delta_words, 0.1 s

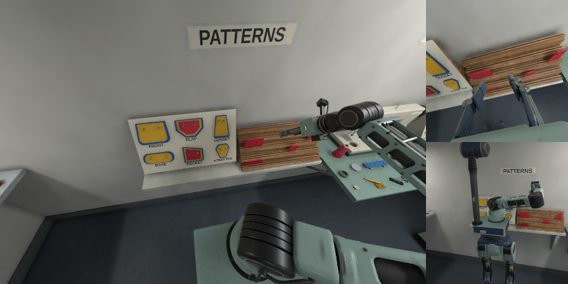R 356 458 468, -11 80 59, 98 0 18, 62. Base. Head -10 48. Camera 772, 0 74 67, 100 0 0

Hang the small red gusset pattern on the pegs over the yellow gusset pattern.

R right 52 down 7 away 8 tipaway 1 B500500500
